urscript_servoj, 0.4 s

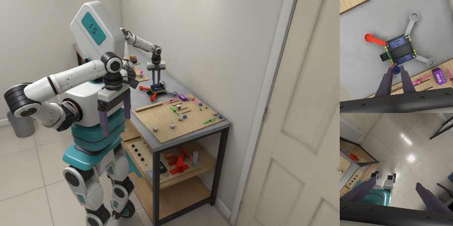R joints 155 42 -113 106 -39 102 -121, 318 -194 403, 0 0 -100, 0 -100 0, 128. L joints 51 140 -97 90 -56 60 70, -15 696 113, 0 0 -100, 75 66 0, 24. Torso joints 396. Base. Camera 881 -875 1020, -37 75 -54, 89 46 3
servoj([2.7109, 0.7413, -1.9697, 1.8532, -0.6891, 1.7718, -2.1094]) # right
rq_move(0) # right
servoj([0.8954, 2.4498, -1.6979, 1.5693, -0.9791, 1.0535, 1.2197]) # left
rq_move(207) # left
set_torso([0.396])
set_base([0.000, 0.000, 0.0000])

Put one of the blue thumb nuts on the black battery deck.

servoj([0.9201, 2.4249, -1.7374, 1.5256, -0.9776, 1.0427, 1.1914]) # left
rq_move(255) # left
set_base([0.000, 0.000, -0.0003])
